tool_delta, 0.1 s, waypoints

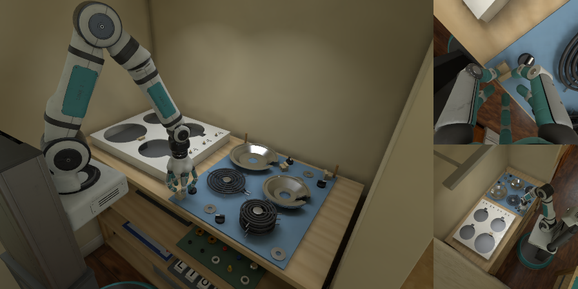R -129 685 818, 0 100 0, 80 0 -61, 44, tips 0 -30 146, 29 -9 147, 18 24 147, -18 24 147, -29 -9 147. Base. Camera 761, 1 51 86, 100 -2 0

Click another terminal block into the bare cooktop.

R501500522500500500499t500500500i500500500m499499499r500500500l500500500 B499500500
